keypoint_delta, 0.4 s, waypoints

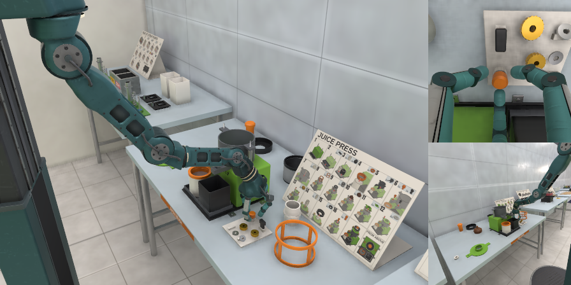R 115 821 1020, 0 100 0, -100 0 -1, 38, tips 0 -27 152, 24 14 152, -23 13 152. Base. Camera 860, -1 46 89, 100 2 0

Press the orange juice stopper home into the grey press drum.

R500500500485501500514501500t500510500i492495500m508495500 B500500500
